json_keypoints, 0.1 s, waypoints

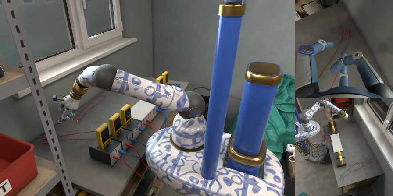R 720 100 912, 49 37 -79, 57 -82 -4, 34, tips 0 -37 142, -18 -10 95, -15 8 146. Base. Camera -125 697 1501, 42 -78 -47, -89 -46 -4
{"arm": {"points": [661.4, 55.8, 1006.8, 704.6, 122.5, 912.9, 735.2, 78.3, 911.0], "thumb": [0.0, -37.4, 141.8], "index": [-17.9, -10.1, 94.9], "middle": [-14.7, 8.2, 146.1]}, "base": [0.0, 0.0, 0.000]}

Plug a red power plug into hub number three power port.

{"arm": {"points": [678.9, 67.6, 982.8, 723.4, 131.4, 887.6, 754.9, 87.9, 888.3], "thumb": [0.0, -38.3, 142.0], "index": [-17.8, -10.0, 95.5], "middle": [-14.4, 7.9, 146.0]}, "base": [0.5, 0.1, 0.000]}
